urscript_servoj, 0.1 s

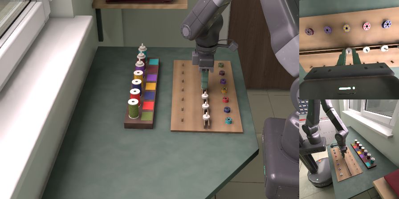R joints 39 45 99 0 35 -45, 360 -327 45, 0 0 -100, -11 99 0, 19. Torso joints 414. Camera 308 893 813, 16 -81 -57, -98 -18 -2
servoj([0.6775, 0.7922, 1.7359, -0.0061, 0.6134, -0.7836])
rq_move(211)
set_torso([0.414])

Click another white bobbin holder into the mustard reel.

rq_move(255)
